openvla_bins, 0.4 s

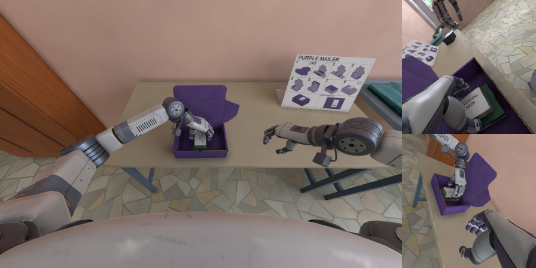R 276 46 516, -7 53 85, -65 -67 36, 38, tips 15 20 124, 21 74 125, 4 74 126, -12 75 121, -27 77 109. L -3 21 671, 0 58 81, -100 1 -1, 65, tips 15 -6 125, 21 -86 126, 4 -86 125, -12 -87 122, -27 -89 109. Base. Head 0 54. Camera 1402, 0 -58 -81

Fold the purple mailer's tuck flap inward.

70 93 144 136 114 124 105 128 128 128 128 128 128 127 128 128 128 128 128 128 128 128 83 115 97 128 128 128 147 128 123 128 128 131 128 128 130 128 128 132 128 128 129 128 128 128 128 128 128
